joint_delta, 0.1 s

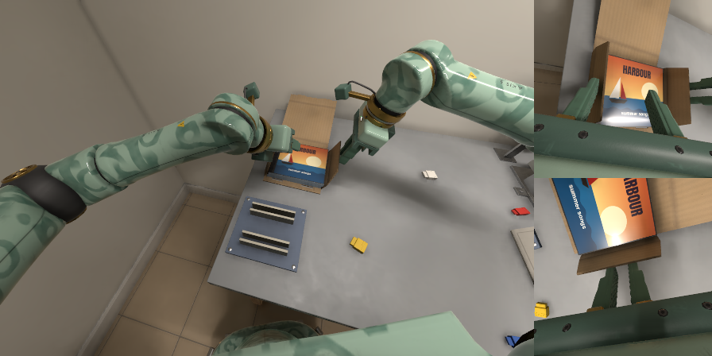R joints 86 61 -71 114 -124 101 -44, 495 -248 67, 10 21 -97, 90 -43 0, 16. L joints 82 13 -75 105 67 -81 -94, 536 -101 82, 46 -52 -72, -50 -82 28, 64. Torso joints 223. Base. Head -9 53. Camera 190 -11 428, 59 -9 -80, -15 -99 0

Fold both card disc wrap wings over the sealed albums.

R500478504495493492518499 L492502500512475512501499 B500500500
